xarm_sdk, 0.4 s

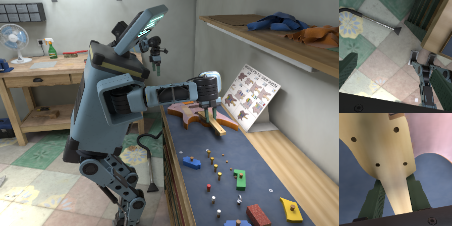R 522 -146 70, 0 -27 -96, 100 -4 1, 32. L 374 415 191, 1 0 -100, -2 -100 0, 110. Base. Camera -54 -1164 711, 28 84 -46, 95 -32 -2
right.set_servo_cartesian([521.6, -146.3, 69.7, 179.4, 15.8, 87.5])
right.set_gripper_position(244)
left.set_servo_cartesian([374.4, 414.9, 191.0, -180.0, -0.6, -1.0])
left.set_gripper_position(850)
base.move(0.0, 0.0, 0.0)

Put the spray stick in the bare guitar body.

right.set_servo_cartesian([520.8, -146.8, 67.7, 182.3, 16.4, 88.3])
right.set_gripper_position(0)
left.set_servo_cartesian([374.4, 414.9, 190.8, -180.0, -0.6, -1.0])
base.move(0.0, -0.2, 0.0)
